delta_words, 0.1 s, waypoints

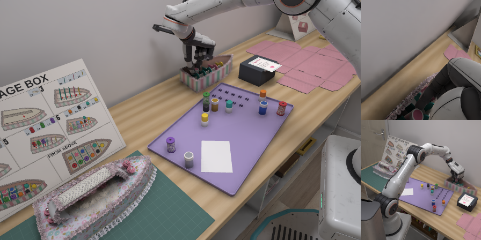R 41 513 978, 2 100 3, 60 -4 80, 10, tips 21 44 176, 23 87 178, 9 64 89, -15 60 80, -31 60 72. Base. Camera 570, -3 64 77, 100 5 0

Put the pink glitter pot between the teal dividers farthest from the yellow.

R right 0 tipaway 0 close 10t500502499i500498500m500499501r500500500l501499501 B501500500
